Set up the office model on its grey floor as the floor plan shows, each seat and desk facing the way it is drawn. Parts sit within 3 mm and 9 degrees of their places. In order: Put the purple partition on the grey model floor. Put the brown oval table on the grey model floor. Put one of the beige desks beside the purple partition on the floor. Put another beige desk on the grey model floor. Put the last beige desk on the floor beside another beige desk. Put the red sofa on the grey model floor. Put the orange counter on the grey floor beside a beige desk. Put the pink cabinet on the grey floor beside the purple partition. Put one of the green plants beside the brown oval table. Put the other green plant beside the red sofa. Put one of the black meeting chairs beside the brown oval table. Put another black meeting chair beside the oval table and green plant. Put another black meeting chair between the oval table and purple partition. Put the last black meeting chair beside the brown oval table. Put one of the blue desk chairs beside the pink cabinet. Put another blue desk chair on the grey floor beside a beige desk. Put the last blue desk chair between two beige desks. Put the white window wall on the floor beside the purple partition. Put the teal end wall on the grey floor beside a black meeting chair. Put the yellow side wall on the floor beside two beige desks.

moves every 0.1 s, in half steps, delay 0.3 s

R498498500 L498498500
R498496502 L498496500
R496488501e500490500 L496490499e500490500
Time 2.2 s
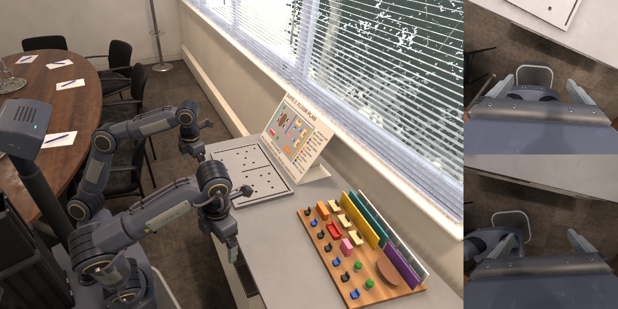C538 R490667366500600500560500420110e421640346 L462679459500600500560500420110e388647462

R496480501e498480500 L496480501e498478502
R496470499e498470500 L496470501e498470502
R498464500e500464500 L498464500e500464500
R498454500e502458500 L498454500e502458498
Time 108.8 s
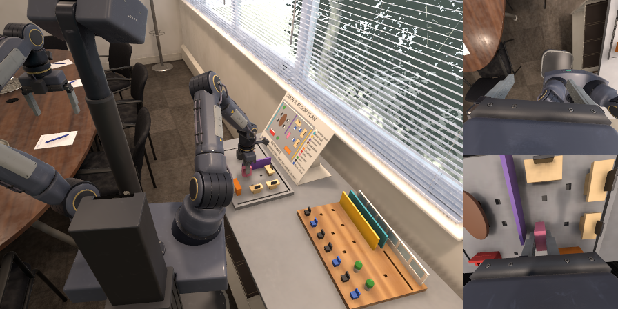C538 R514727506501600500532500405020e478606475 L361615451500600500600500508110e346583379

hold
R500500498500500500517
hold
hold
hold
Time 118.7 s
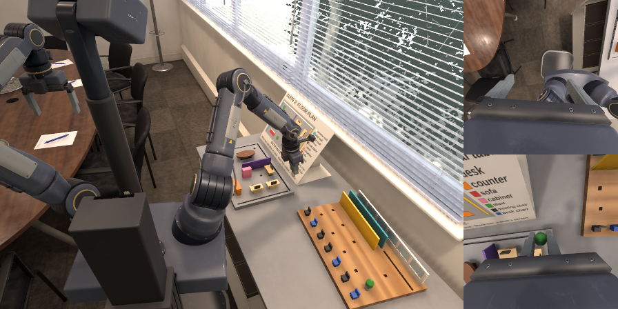C538 R563712496521598505528499404023e498602470 L361615451500600500600500508110e346583379

R448498616e459552537
R446498614e463558535
R442498611502498500500e471558532
R439498611502496500500
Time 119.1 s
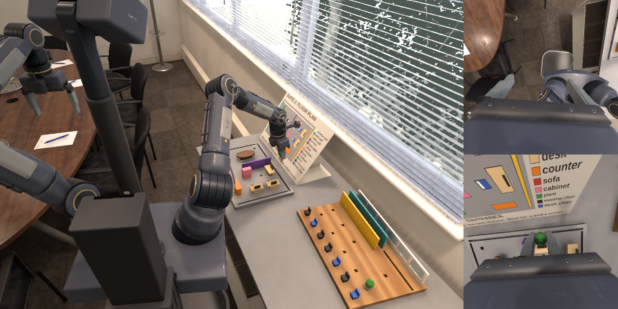C538 R552712522520598505530499405023e488613479 L361615451500600500600500508110e346583379

R433502606
R427506603
R434520588
R447544565
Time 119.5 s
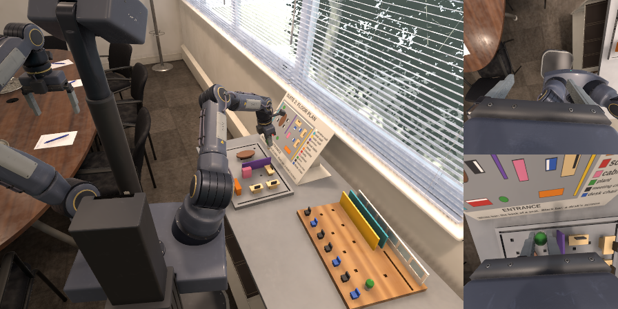C538 R539713547520598506532499405023e483626485 L361615451500600500600500508110e346583379

R468552540
R488542516
R498526502
hold
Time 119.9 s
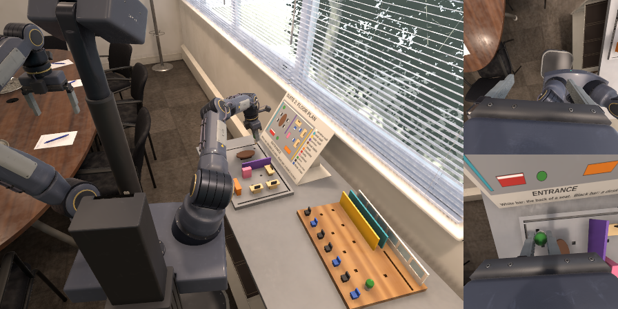C538 R527721562520598506532499405023e483641490 L361615451500600500600500508110e346583379

hold
R500498498
hold
hold
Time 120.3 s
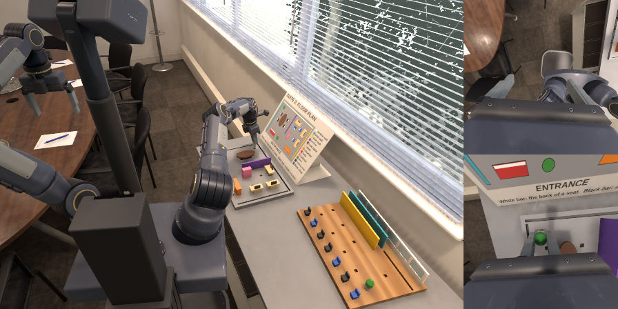C538 R527725562520598507532500405023e484644490 L361615451500600500600500508110e346583379

hold
R503498496
hold
hold
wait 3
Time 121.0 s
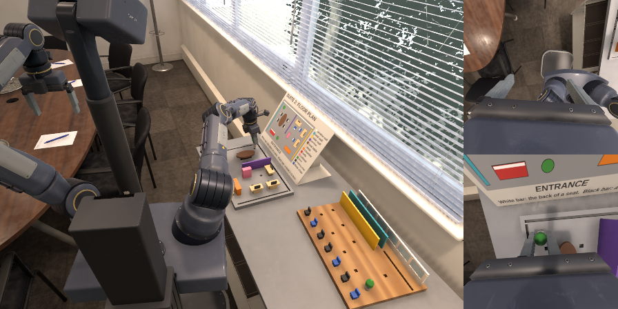C538 R527725562520598507532500405023e484643490 L361615451500600500600500508110e346583379

hold
R500504498500500502500
R500508500
R500510500498500502500
R500508498
R500508498
R498510498
R500516498
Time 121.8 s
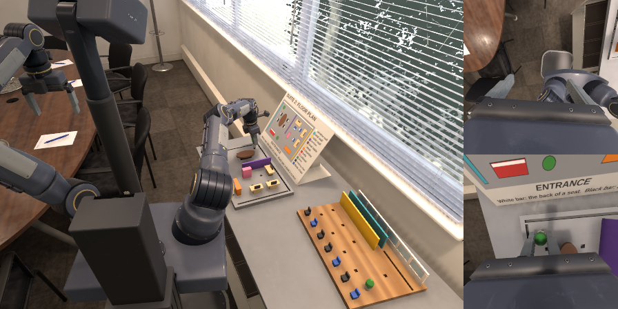C538 R527727562519598505532499405023e486646490 L361615451500600500600500508110e346583379

R500518498
R500510498
hold
hold
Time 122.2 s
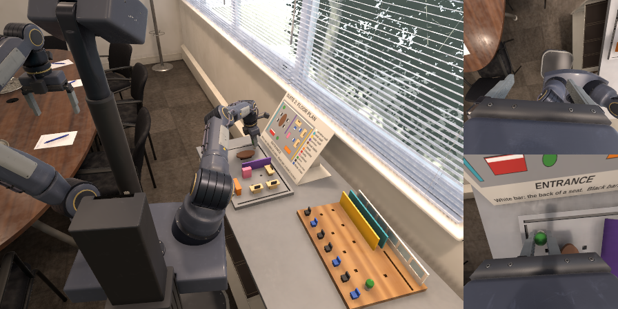C538 R527730562519598505532499405023e486648491 L361615451500600500600500508110e346583379

R500498498502500500516
hold
hold
hold
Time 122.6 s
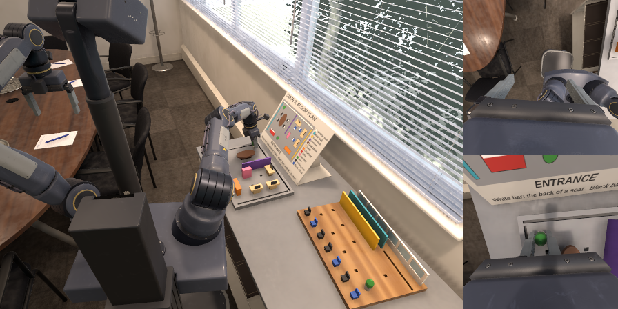C538 R527731562519598506532499405023e486648491 L361615451500600500600500508110e346583379

hold
hold
hold
hold
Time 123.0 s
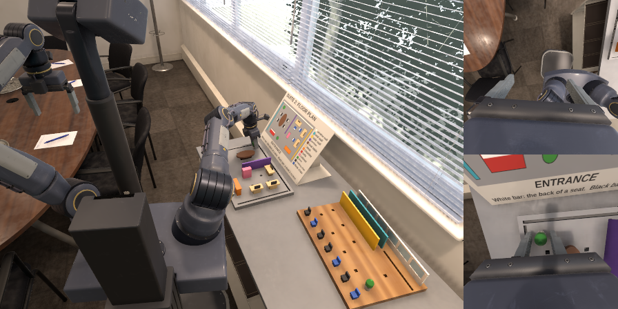C538 R527731562519598506532500405039e486648491 L361615451500600500600500508110e346583379

R500482498
R501460496
R503430492
R509414481e485440490
R521436448e472428484
R536472414
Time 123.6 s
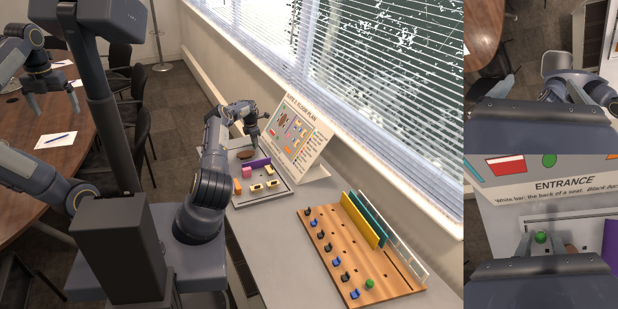C538 R527725562519598506532500405039e485642490 L361615451500600500600500508110e346583379

R545488391498500502500
R546496385
R548500381498502502500
R549500379497502504500
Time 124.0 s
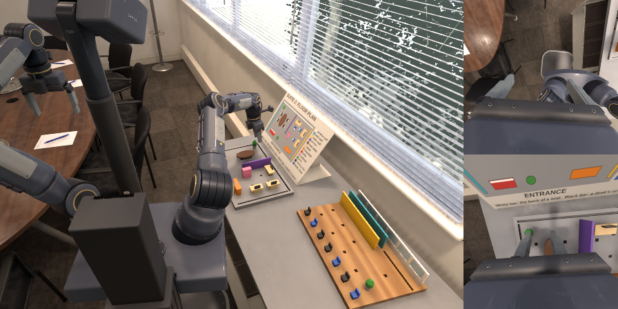C538 R533714549519598506532500405039e480624485 L361615451500600500600500508110e346583379

R549498379497502504500e533448468
R551498378497504504500e539454469
R551500380497504504500e547456466
R551500380499502504500e555458463
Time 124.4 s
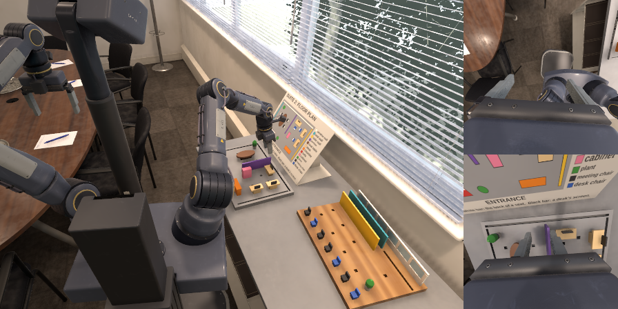C538 R543714523516599505531500405039e485610477 L361615451500600500600500508110e346583379

R549500379499502506500
R548498381
R548498381497502504500
R548498381497502504500
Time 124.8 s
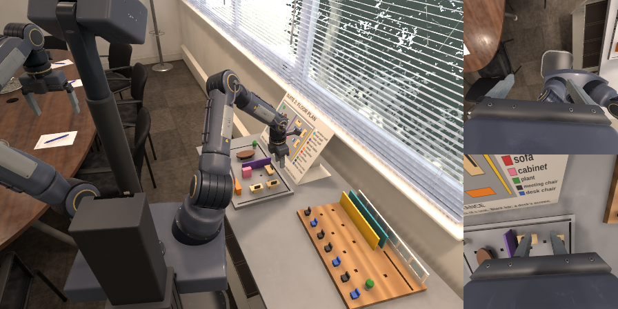C538 R554714497513599504530500404039e497600469 L361615451500600500600500508110e346583379

R551498380497502504500
R548500381497502504500e559490455
R549500379497502504500e557496455
R549498379499502504500e557498453
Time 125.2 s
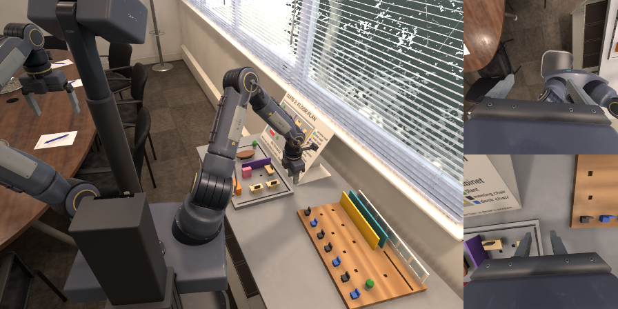C538 R565714471510599503528500404039e511595458 L361615451500600500600500508110e346583379

R549498379499502504500e557502453
R548500383497502504500
R548498381497504504500
R549498379499502504500
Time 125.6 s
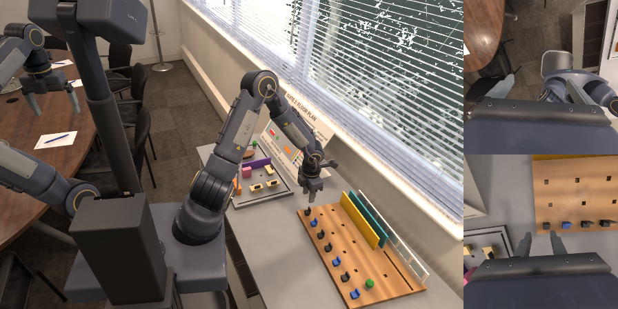C538 R576714445507600502527500404039e524594447 L361615451500600500600500508110e346583379

R548498381499502504500
R549500379497502504500
R548500381497502504500
R549498379499502504500e558546459
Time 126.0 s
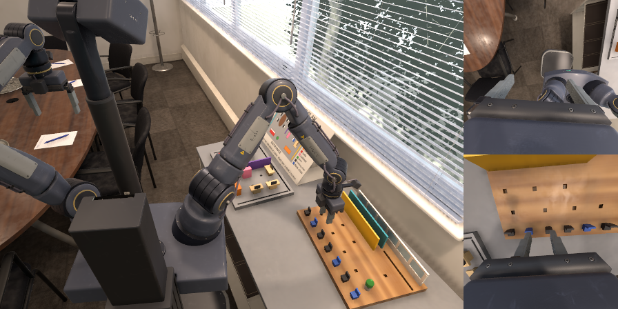C538 R587714420504600501525500403039e537598438 L361615451500600500600500508110e346583379

R548498381500502502500
R549498379498502502500
R545502391
R539510402
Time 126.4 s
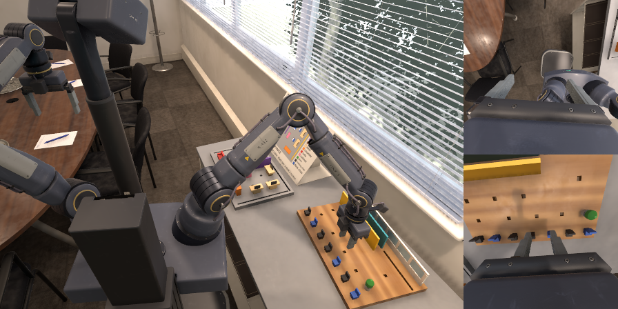C538 R597714394501600501524500403039e549608428 L361615450500600500600500508110e346583379

R525518437
R510524471
R501520492
hold
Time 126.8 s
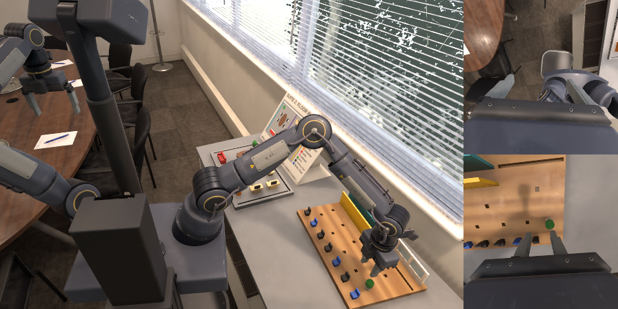C538 R606715373500600500523500403039e557616419 L361614450500600500600500508110e346583379

hold
hold
hold
hold
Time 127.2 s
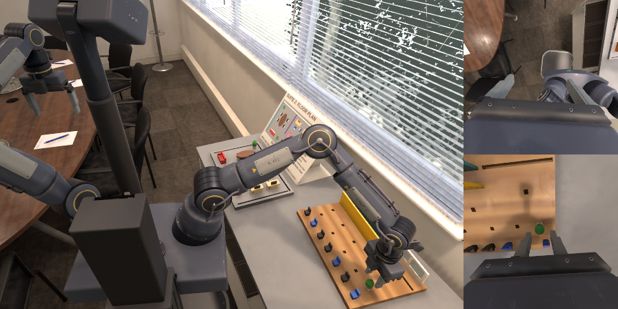C538 R608719369500600500523500403039e559620416 L361615450500600500600500508110e346583379

hold
R497498504
hold
hold
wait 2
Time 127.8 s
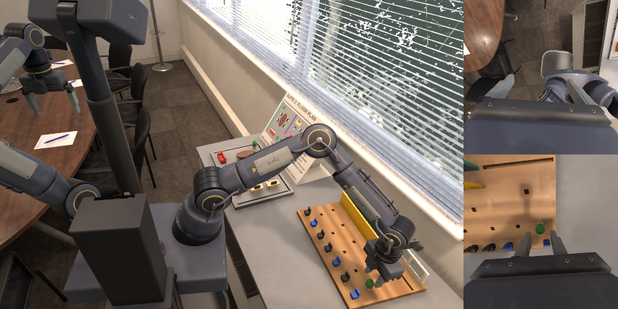C538 R607719370500600500523500403039e559620417 L361615450500600500600500508110e346583379

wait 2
R498512500
R498528500
R498542498
R498544500
R498538500
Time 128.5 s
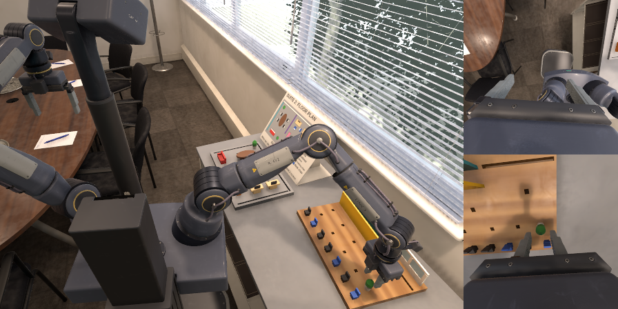C538 R607722370500600500523500403039e560621416 L361615450500600500600500508110e346583379

R498524500
R498510500e506514503
hold
hold
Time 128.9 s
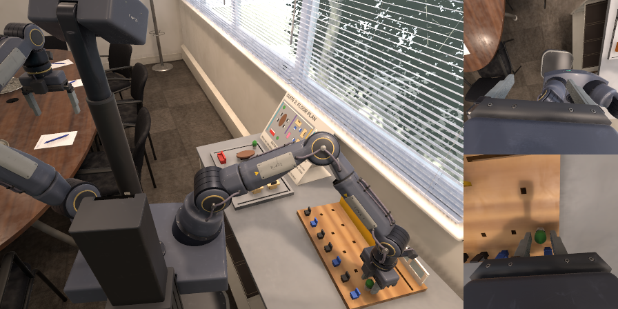C538 R607730370500600500523500403039e562626415 L361614450500600500600500508110e346583379

R498498500
R498498500500500500462
hold
hold
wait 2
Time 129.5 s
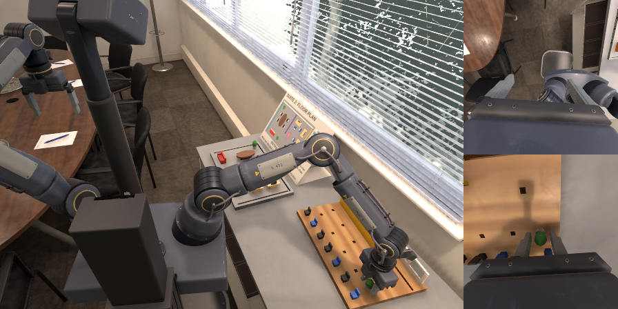C538 R607730370500600500523500403039e562627416 L361615450500600500600500508110e346583379

hold
hold
hold
R498494500
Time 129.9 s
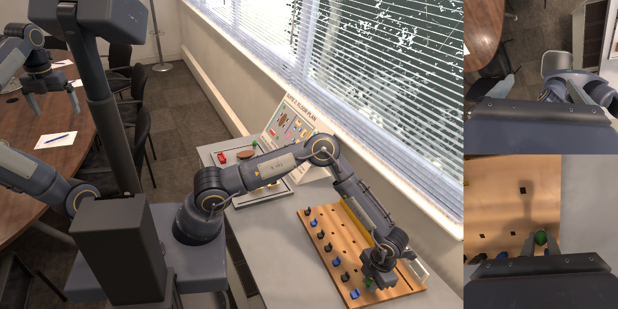C538 R607730370500600500523500403023e562627416 L361615450500600500600500508110e346583379

R498480500
R498462502
R488440515
R474426531
R451434560
R432458584
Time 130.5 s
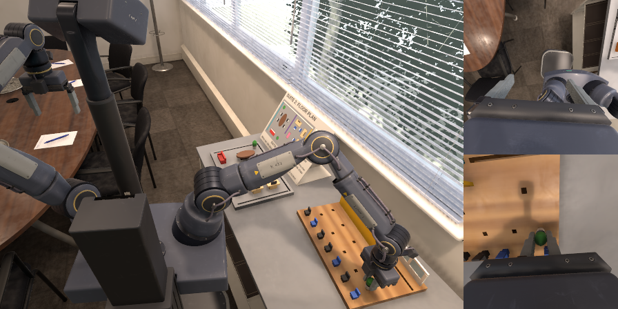C538 R607725370500600500523500403023e559622417 L361614450500600500600500508110e346583379

R422476596
R422488596500498502500
R420496600e436446540
R420498598502498500500e437452534
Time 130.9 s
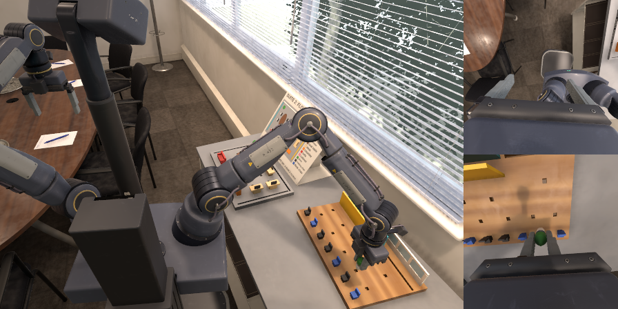C538 R596713385501600500523499403023e547605427 L361615450500600500600500509110e346583379

R422498596502498500500
R422500596
R422500596500498500500
R422498598500496500500
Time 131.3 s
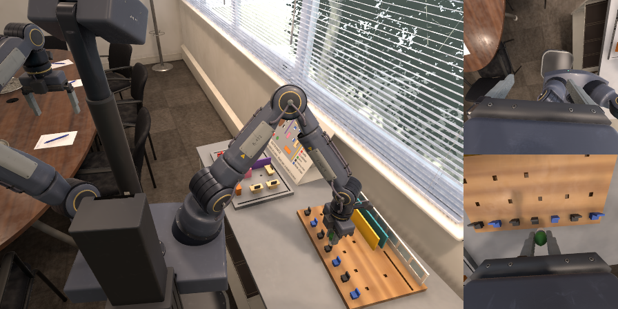C538 R578712406501600500525500403023e533593434 L361615451500600500600500508110e346583379

R420498600
R420500600500498502500
R420500598502498502500
R422498598502496500500e436494540
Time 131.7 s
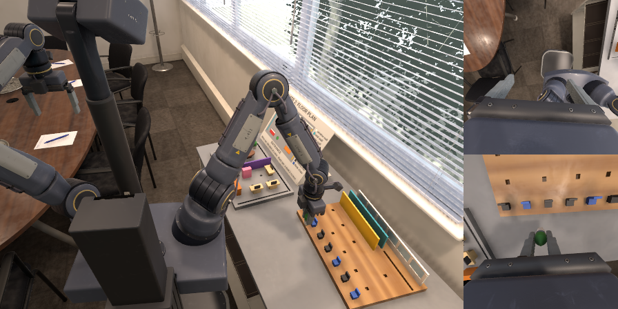C538 R562712428501600500526500404023e519586437 L361615451500600500600500508110e346583379

R422498598e429498545
R420498600500498500500
R420500600
R420500600502498500500
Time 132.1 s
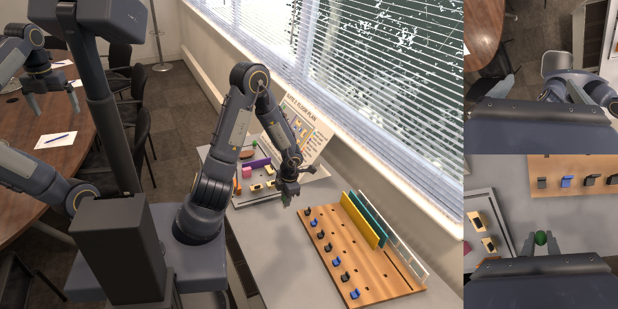C538 R545712449500600500528500404023e505585446 L361615451500600500600500508110e346583379

R422498596502496500500
R422498596
R422500596502498502500
R425500595502498502500
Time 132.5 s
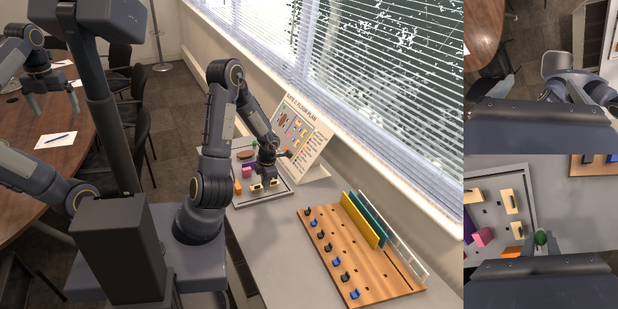C538 R529712468501600500529499404023e493586453 L361615451500600500600500508110e346583379

R425500595e428532529
R422500596500498500500
R422508596
R427518593502498500500
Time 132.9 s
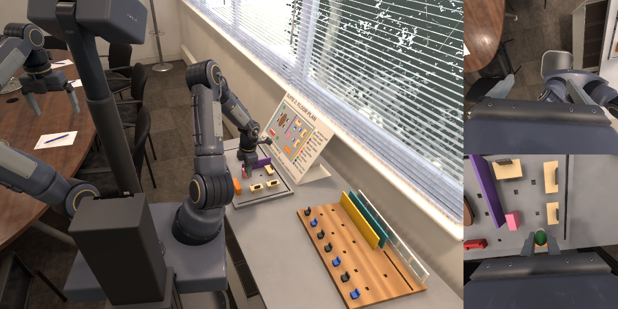C538 R510712493500600500531500405023e472593462 L361615451500600500600500508110e346583379

R441532577
R456546557
R478546529
R495534509
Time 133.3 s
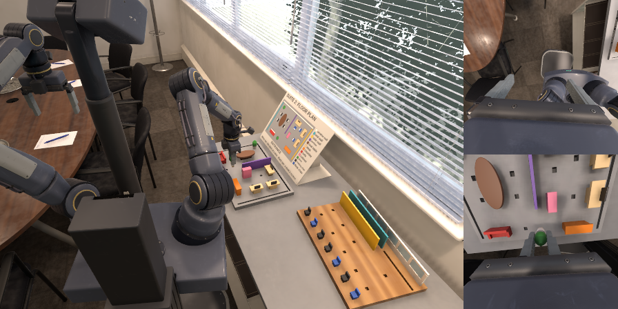C538 R495714511501600500532499405023e462601467 L361615451500600500600500508110e346583379

R502516498
R503504496
hold
hold
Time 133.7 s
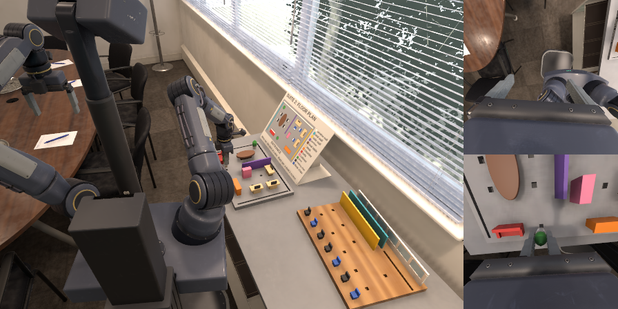C538 R489724519501600500532500405023e459609473 L361615451500600500600500508110e346583379

hold
hold
R505500497
hold
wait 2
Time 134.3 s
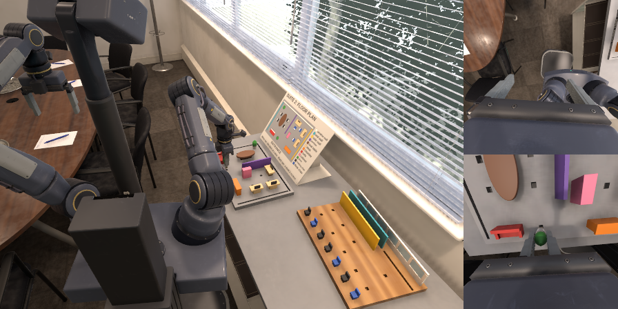C538 R489724519501600500532500405023e460609473 L361615451500600500600500508110e346583379

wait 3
R500504498
R500510498
R500510498
R500508500
R500510498
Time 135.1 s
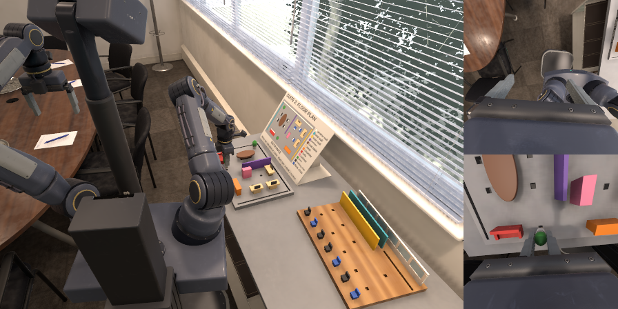C538 R490725519501600500532500405023e460610473 L361615451500600500600500508110e346583379

R500512498
R500514498
R502516498
R502510498
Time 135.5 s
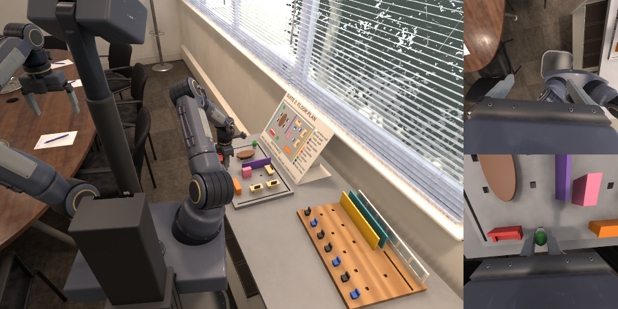C538 R489728519501600500532500405023e460612474 L361615451500600500600500508110e346583379

hold
hold
R500500498500500500512
hold
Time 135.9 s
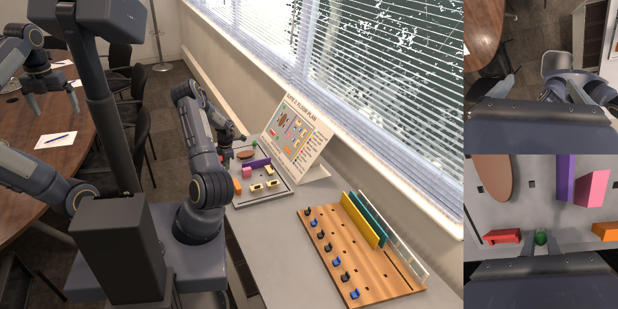C538 R489730519501600500532500405023e461613476 L361615451500600500600500508110e346583379

hold
hold
hold
hold
R500482498
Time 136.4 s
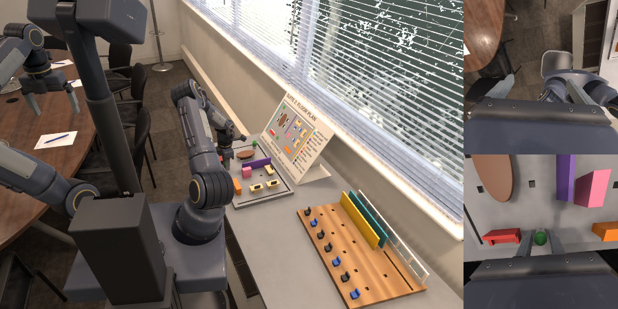C538 R489731519501600500532500405035e460613476 L361615451500600500600500508110e346583379

R502462498e492482485
R507438495e493466475
R518422488e502454468
R548430470e524450469
R579450450e546456476
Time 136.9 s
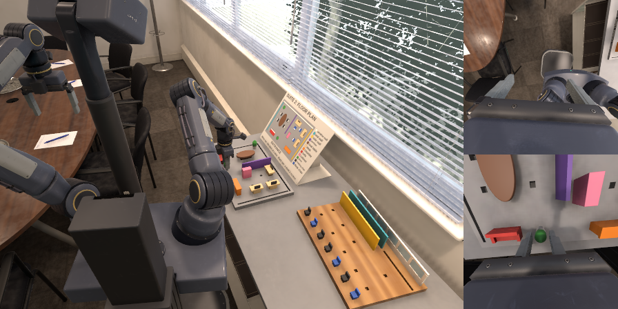C538 R490725519501600500532500405035e459609472 L361615451500600500600500508110e346583379

R599476439500502502500e560466486
R601492437500504500500e565478495
R601498437
R598498433498504500500
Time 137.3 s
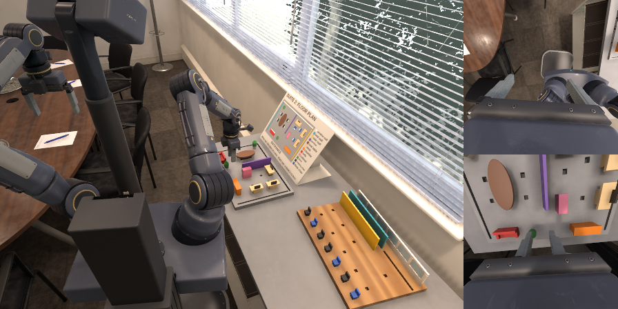C538 R502712511500600500532500405035e468599467 L361615451500600500600500508110e346583379

R599500429
R597500426500504500500
R593500426
R589498421500504500500
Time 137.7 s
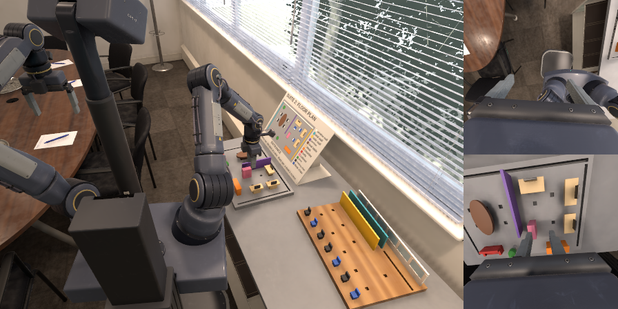C538 R524712497500600500529500404035e484595465 L361615451500600500600500508110e346583379

R588498419
R586498415500504498500e561500480
R581500410500504498500
R579500408498504500500
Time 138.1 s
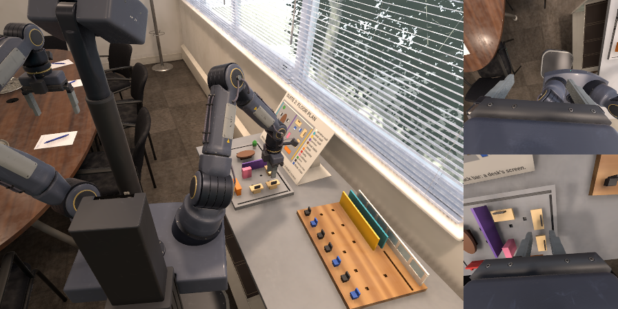C538 R544712481500600500527500404035e500593460 L361615451500600500600500508110e346583379

R579504408
R574512413500502500500
R558530431
R539544451
